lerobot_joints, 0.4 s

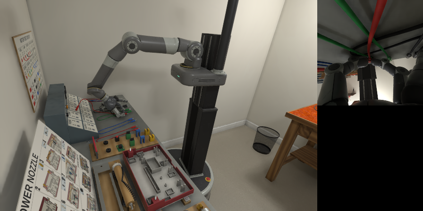R joints -2 80 -15 70 -17 89 61, 492 -88 9, -69 -3 -73, -12 -98 15, 6, tips 0 -17 157, 30 125 156, 0 12 161, -30 125 157. Torso joints 920. Base. Camera 566 1035 609, -26 -87 -43, -96 26 6
{"j1.pos": -2.3, "j2.pos": 79.8, "j3.pos": -15.3, "j4.pos": 69.8, "j5.pos": -17.3, "j6.pos": 89.3, "j7.pos": 61.5, "grip.pos": 4, "thumb_x.pos": 0.0, "thumb_y.pos": -16.8, "thumb_z.pos": 157.2, "index_x.pos": 30.3, "index_y.pos": 125.0, "index_z.pos": 156.4, "middle_x.pos": 0.0, "middle_y.pos": 12.2, "middle_z.pos": 161.0, "ring_x.pos": -30.3, "ring_y.pos": 125.0, "ring_z.pos": 156.5, "t1.pos": 919.6, "forward.pos": 0.0, "left.pos": 0.0, "turn_left.pos": 0.0}

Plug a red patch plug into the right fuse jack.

{"j1.pos": -2.3, "j2.pos": 80.0, "j3.pos": -15.4, "j4.pos": 69.6, "j5.pos": -17.5, "j6.pos": 89.4, "j7.pos": 61.4, "grip.pos": 0, "thumb_x.pos": 0.0, "thumb_y.pos": -14.7, "thumb_z.pos": 156.3, "index_x.pos": 30.3, "index_y.pos": 118.0, "index_z.pos": 162.5, "middle_x.pos": 0.0, "middle_y.pos": 6.0, "middle_z.pos": 157.2, "ring_x.pos": -30.3, "ring_y.pos": 118.0, "ring_z.pos": 162.5, "t1.pos": 919.3, "forward.pos": -0.1, "left.pos": 0.0, "turn_left.pos": 0.0}
